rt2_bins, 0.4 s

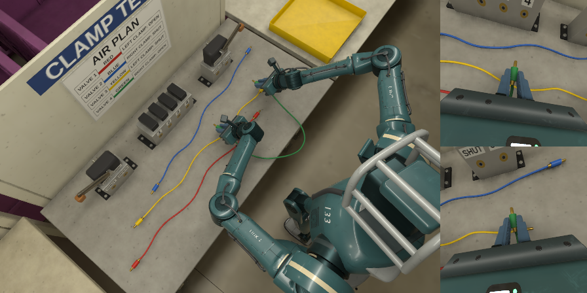R 577 -345 60, 65 1 -76, 1 -100 0, 14. L 578 -80 60, 67 1 -74, 1 -100 -1, 14. Base. Camera 258 322 1213, 22 -27 -94, -79 -62 -1

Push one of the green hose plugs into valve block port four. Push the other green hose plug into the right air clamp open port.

0 128 128 128 128 128 128 255 128 128 128 128 128 128 255 200 128 128
